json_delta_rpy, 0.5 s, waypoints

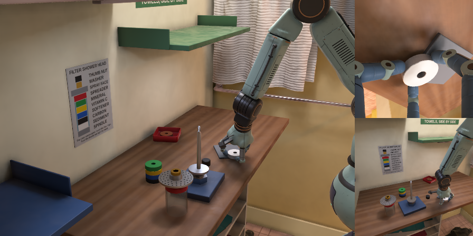R 390 18 17, 23 -34 -91, 53 -74 41, 48, tips 0 -22 135, 33 17 147, -32 17 147. Base. Camera 8 1182 599, 45 -83 -34, -88 -47 -1

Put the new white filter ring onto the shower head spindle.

{"arm": {"position": {"x": -0.5, "y": 0.9, "z": 11.9}, "rotation": {"roll": 0.0, "pitch": -0.1, "yaw": -0.2}, "grip": 0.23, "thumb": {"thumb_x": 0.0, "thumb_y": 2.1, "thumb_z": -0.8}, "index": {"index_x": -11.2, "index_y": -4.7, "index_z": -2.8}, "middle": {"middle_x": 11.8, "middle_y": -4.5, "middle_z": -2.9}}, "base": {"forward": -0.5, "left": -0.2, "turn_left": 0.0}}
